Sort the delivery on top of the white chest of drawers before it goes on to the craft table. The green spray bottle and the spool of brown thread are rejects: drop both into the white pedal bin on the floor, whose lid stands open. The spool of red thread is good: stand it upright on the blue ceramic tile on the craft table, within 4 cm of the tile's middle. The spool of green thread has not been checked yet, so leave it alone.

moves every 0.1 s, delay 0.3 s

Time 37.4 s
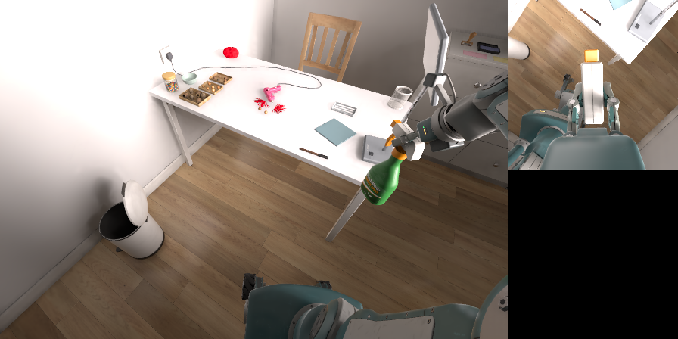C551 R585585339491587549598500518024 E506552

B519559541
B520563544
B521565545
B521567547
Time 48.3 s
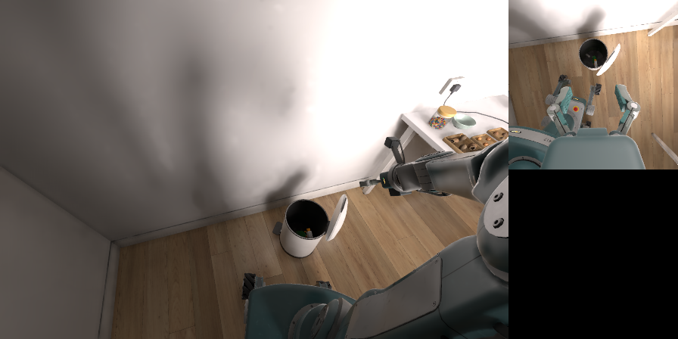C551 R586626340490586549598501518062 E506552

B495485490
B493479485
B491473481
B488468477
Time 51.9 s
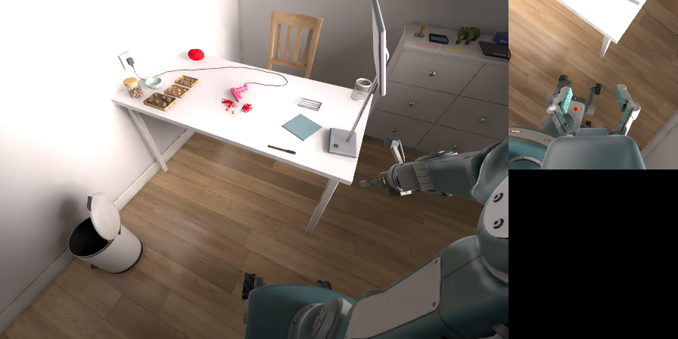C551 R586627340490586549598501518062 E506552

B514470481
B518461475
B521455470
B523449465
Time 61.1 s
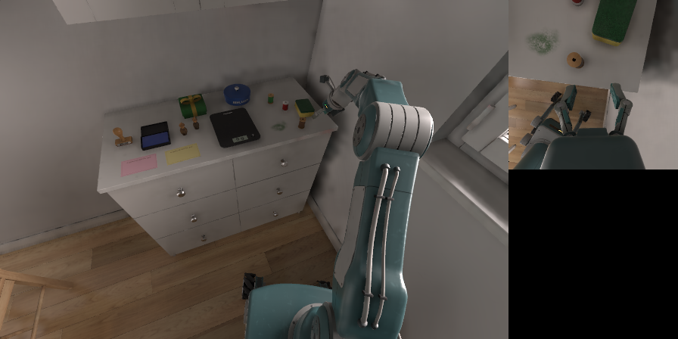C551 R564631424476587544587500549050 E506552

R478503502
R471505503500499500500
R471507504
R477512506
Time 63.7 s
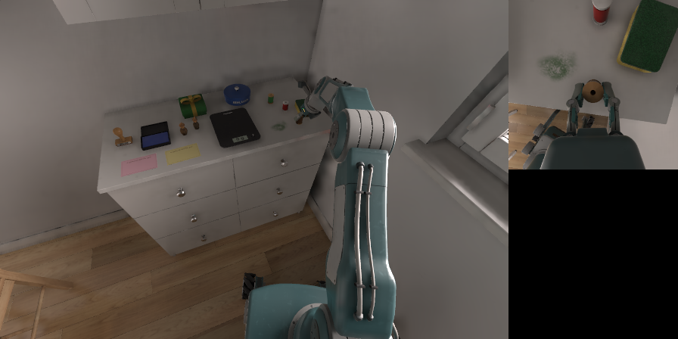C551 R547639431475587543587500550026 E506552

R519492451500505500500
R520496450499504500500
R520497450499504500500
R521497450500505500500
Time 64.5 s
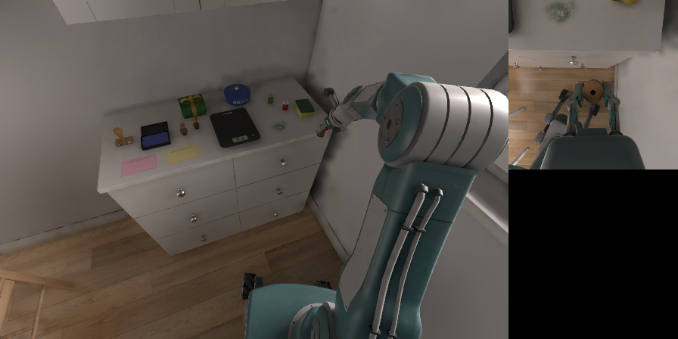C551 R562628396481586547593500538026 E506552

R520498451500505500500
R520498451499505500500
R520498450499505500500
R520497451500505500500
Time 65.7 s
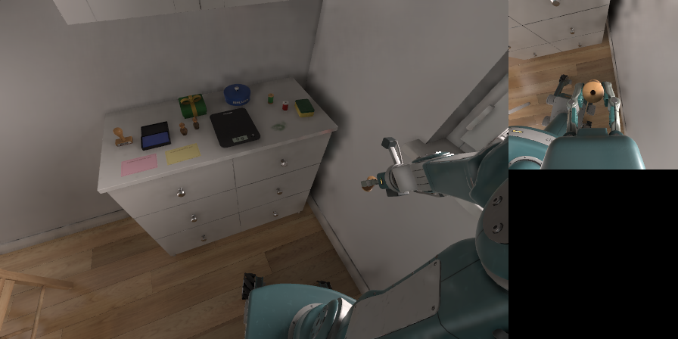C551 R585626339490586549598501518026 E506552

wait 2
B499500500
B496500501
B491500502
B485500503
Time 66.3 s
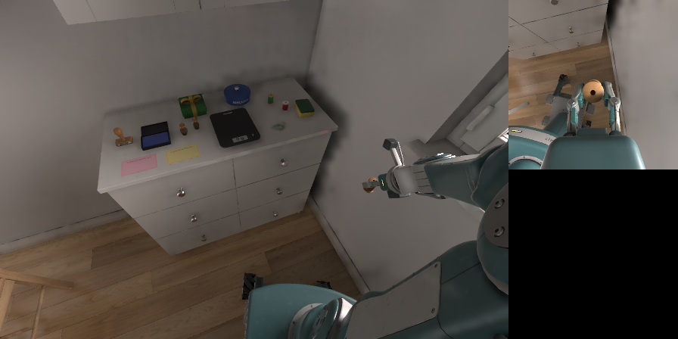C551 R585626339491586549598500518026 E506552

B480500504
B475500505
B471500506
B467500507
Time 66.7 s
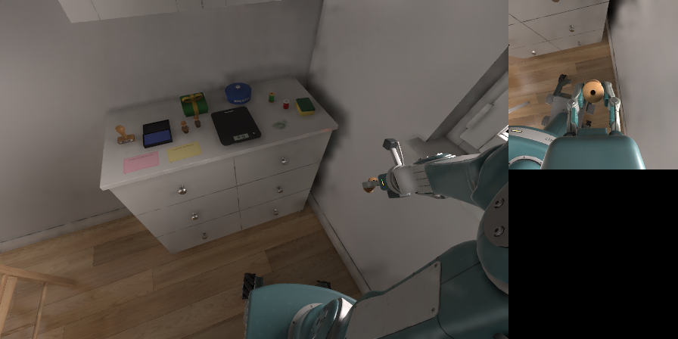C551 R585627339491587549598500518026 E506552

B462500508
B458500508
B454500509
B450500510
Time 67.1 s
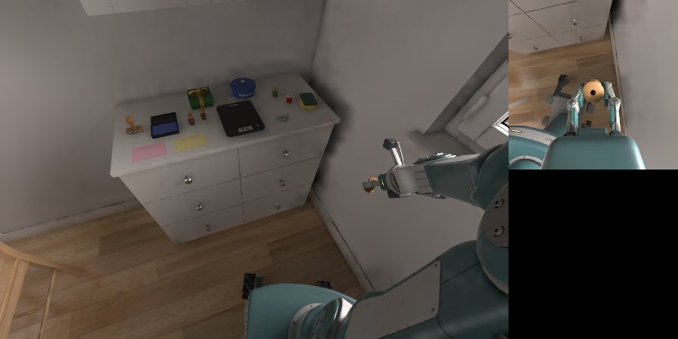C551 R585627339491586549598500518026 E506552

B447499511
B443499512
B440499513
B437500513
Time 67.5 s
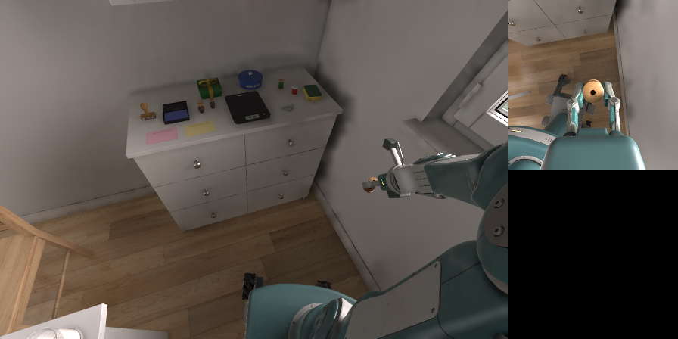C551 R585627339491586549598500518026 E506552

B435500513
B433500514
B430499514
B428499515
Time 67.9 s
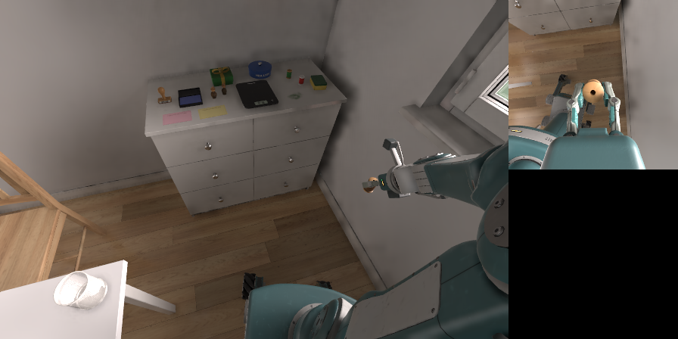C551 R585627339491586549598500518026 E506552

B428499515
B426499515
B426499515
B425499515
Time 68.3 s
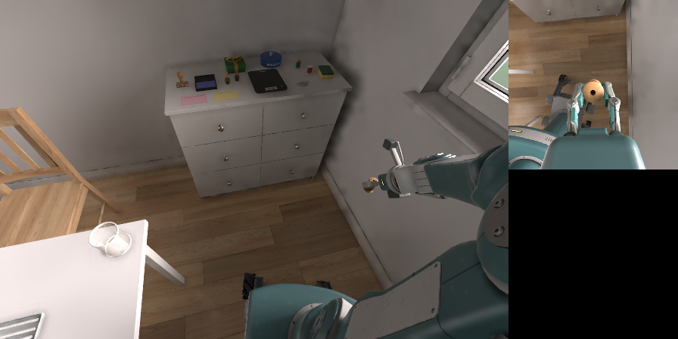C551 R585626339491586549598500518026 E506552

B425500515
B426500515
B426499516
B426499515
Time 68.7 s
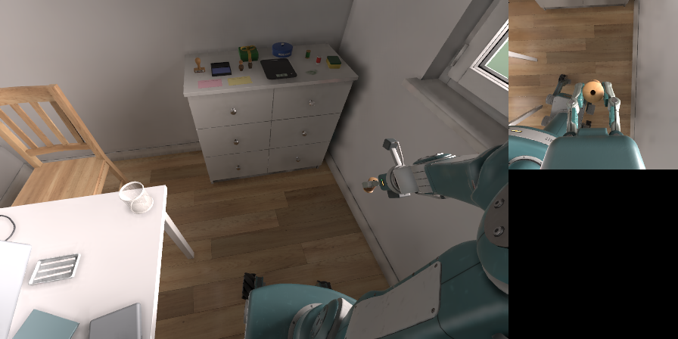C551 R585626339491586549598500518026 E506552

B429499515
B431499514
B432499514
B434500513
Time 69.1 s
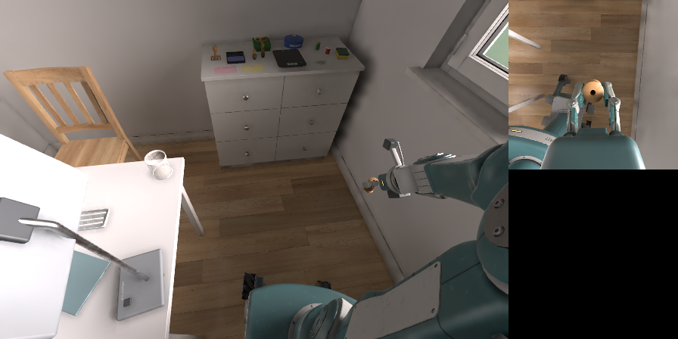C551 R585626339491586549598500518026 E506552

B436500513
B439500513
B443499512
B446499511
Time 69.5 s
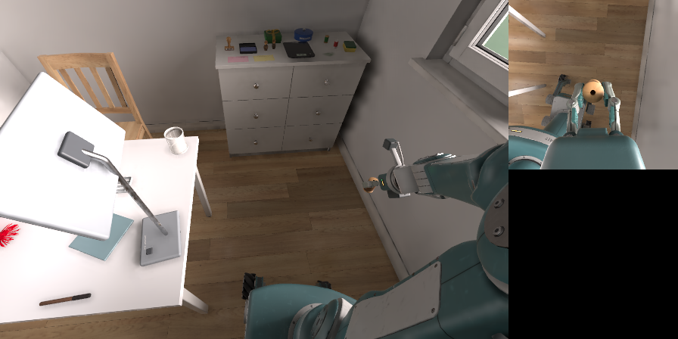C551 R585626339491586549598500518026 E506552

B449500510
B453500510
B457500509
B460500508
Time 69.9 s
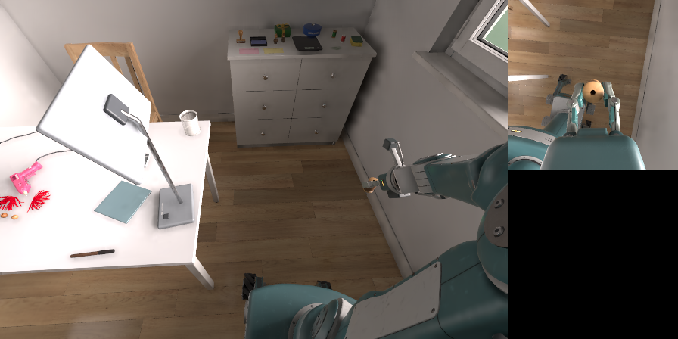C551 R585626339491586549598500518026 E506552

B465500507
B470500506
B474500506
B479500505
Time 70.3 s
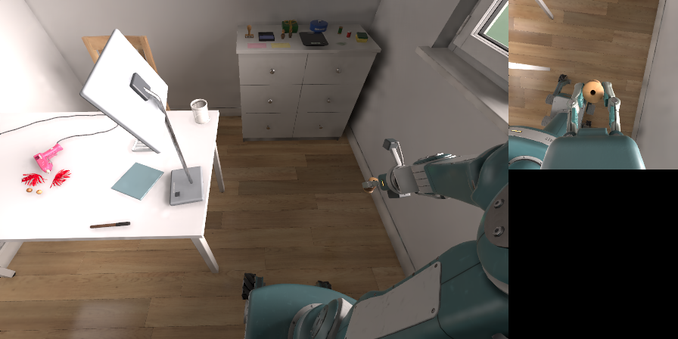C551 R585626339491586549598500518026 E506552

B484500503
B489500502
B494500501
B497501501
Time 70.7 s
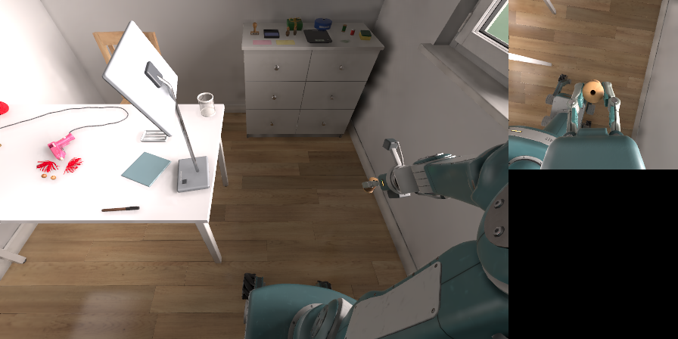C551 R585626339491586550598500518026 E506552

B497506505
B493515511
R498498499500500500500 B487525517
B482534522
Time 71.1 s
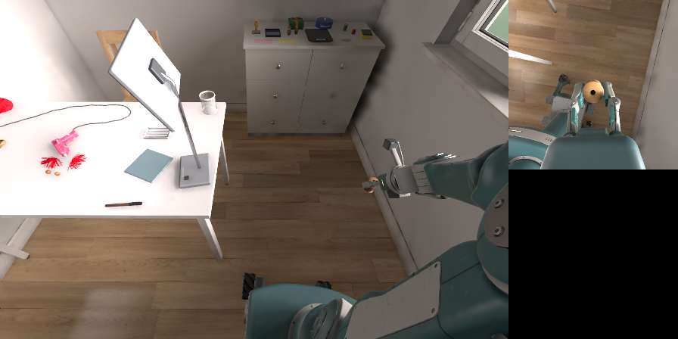C551 R585627339491586549598500518026 E506552

B479541527
B475547532
B472551536
B470554539
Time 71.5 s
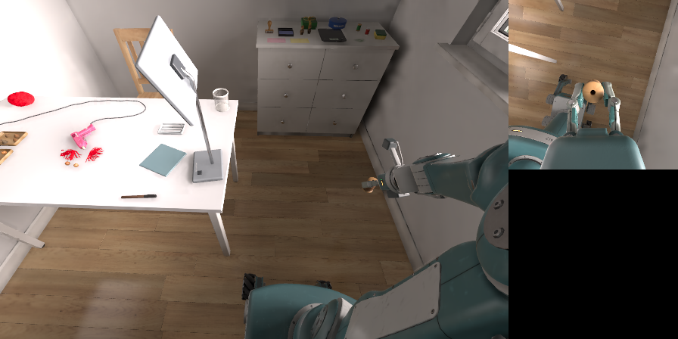C551 R584627339490586549598500518026 E506552

B469556541
B467558542
B467559542
B468558541
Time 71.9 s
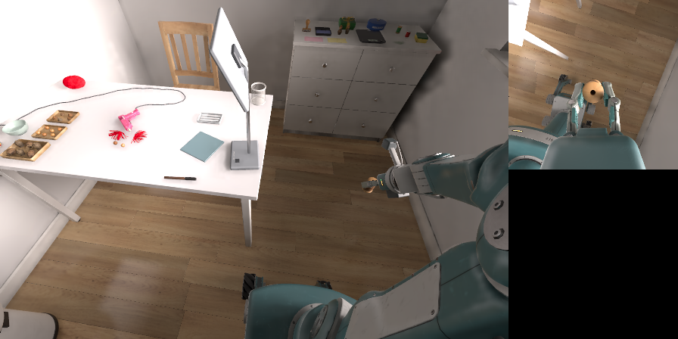C551 R584626339491586549598500518026 E506552

R500499500 B469556540
B471551537
B475546533
B478541529
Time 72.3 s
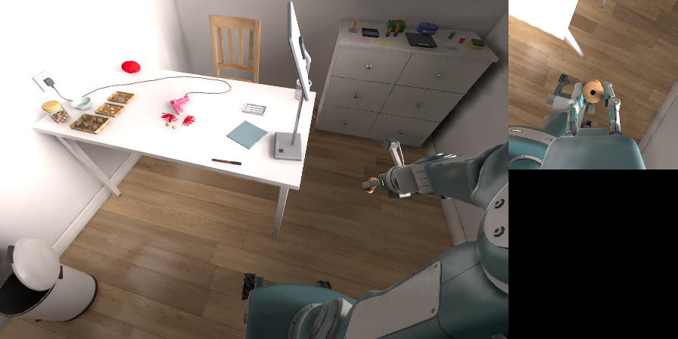C551 R585626339491587549598500518026 E506552

B482534525
B486527519
B491518513
B496509506
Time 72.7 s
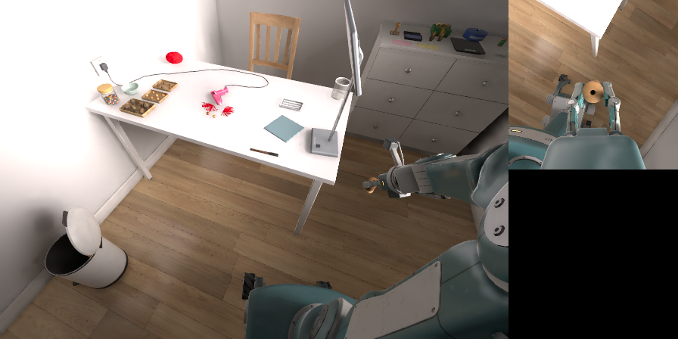C551 R586626339491587549598500518026 E506552

B500504503
B502506504
B504512509
B506521514
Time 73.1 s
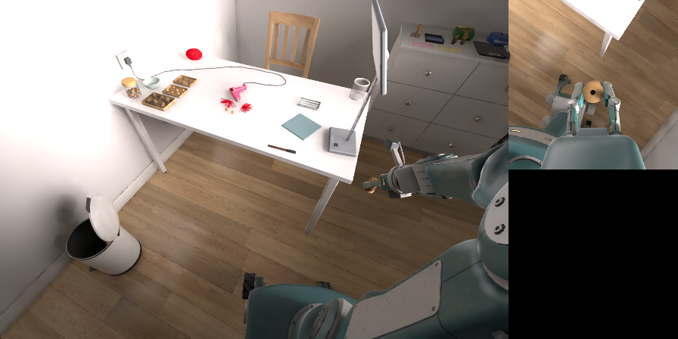C551 R587626339491586549598500518026 E506552

B508528519
B509534523
B511539528
B512544532
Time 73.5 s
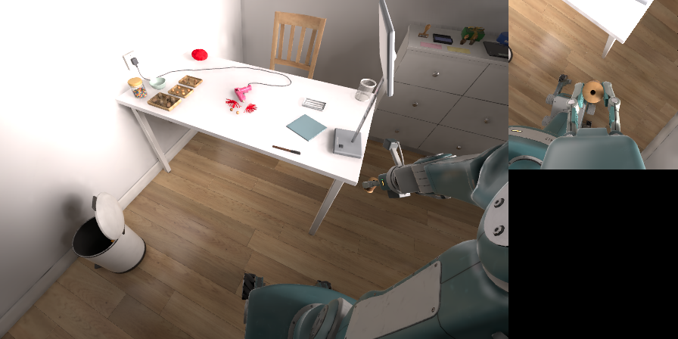C551 R585627339490586549598501518026 E506552

B514548535
B515552538
B515556541
B516560544
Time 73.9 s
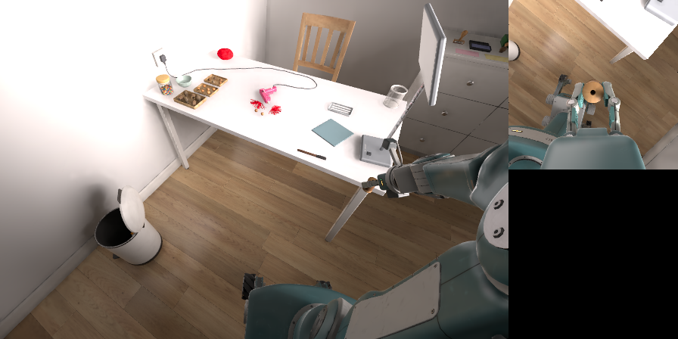C551 R584627339491586549598500518026 E506552

B517563546
B518566548
B518569550
B518570551
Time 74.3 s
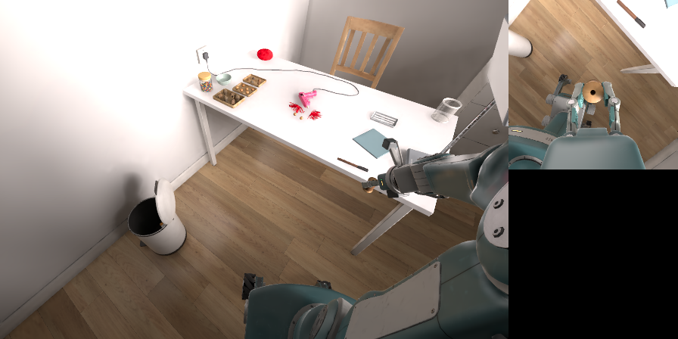C551 R584627339491586549598500518026 E506552

B518570551
B518570550
B518569550
B518568550
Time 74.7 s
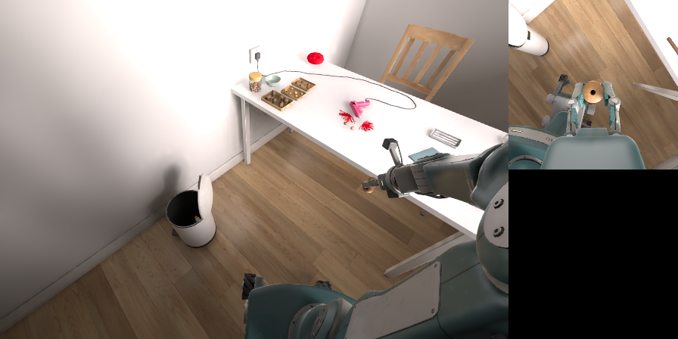C551 R585627339491587549598500518026 E506552

B518567549
B517565547
B516562544
B515557542
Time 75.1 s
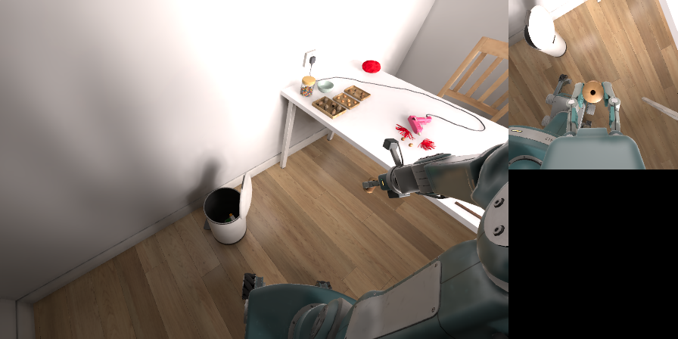C551 R585627339491587549598500518026 E506552

B515553539
B514548536
B512543531
B510538528
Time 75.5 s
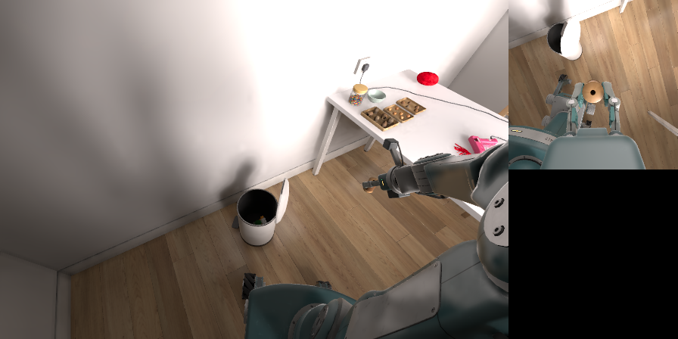C551 R585626339491587549598500518026 E506552

B509533524
B508526519
B506520514
B504513510
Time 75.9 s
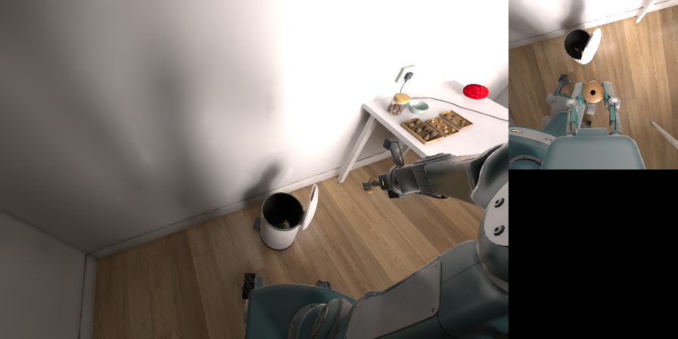C551 R586626339491587549598500518026 E506552

B502507506
hold
hold
hold
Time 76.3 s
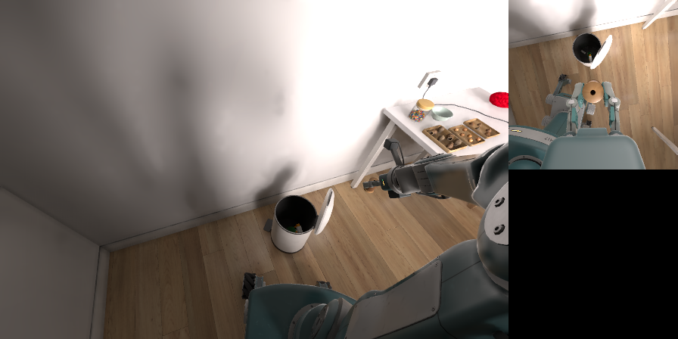C551 R586626339491587549598500518026 E506552

hold
hold
R496508508499499500500
R491519518499498500500
